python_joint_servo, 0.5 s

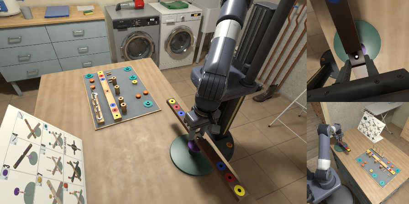R joints -47 47 69 0 65 -46, 423 394 121, 0 -1 -100, 100 6 0, 36. Torso joints 533. Base. Camera 718 700 636, -27 -69 -67, -94 34 2
arm.servo_j([-0.826, 0.821, 1.199, -0.002, 1.127, -0.803])
arm.gripper.move(0.036)
torso.move(0.533)
base.move(0.000, 0.000, 0.000)

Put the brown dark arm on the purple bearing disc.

arm.servo_j([-0.822, 0.835, 1.218, 0.008, 1.089, -0.813])
arm.gripper.move(0.000)
